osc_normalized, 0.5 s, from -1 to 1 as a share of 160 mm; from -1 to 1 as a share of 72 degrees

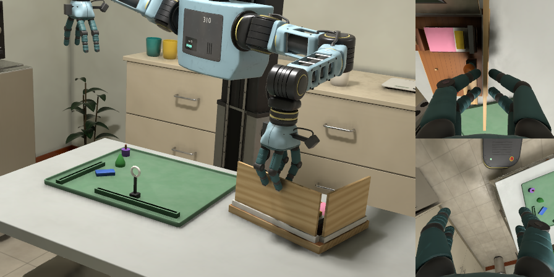R 432 -195 295, 0 0 -100, 0 100 0, 112, tips 19 -66 131, 19 66 131, -19 66 131, -19 -66 131. L 378 618 120, 0 -1 -100, 100 10 0, 12, tips 19 14 131, 19 -14 131, -19 -15 131, -19 15 131. Base. Camera 1239 1401 577, -61 -73 -31, -78 63 6

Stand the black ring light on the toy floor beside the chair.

[0.000, 0.000, 0.000, 0.000, 0.000, 0.000, -1.00, 0.000, 0.000, 0.000, 0.000, 0.000, 0.000, 0.000, 0.000, 0.000, 0.000, 0.000, 0.000, 0.003, -0.010, 0.190, 0.000, 0.000, 0.000, 0.74, 0.000, 0.000, 0.000, 0.000, -0.008, 0.000, 0.000, 0.000, 0.000, 0.000, 0.000, 0.000, 0.000, 0.000, 0.000]
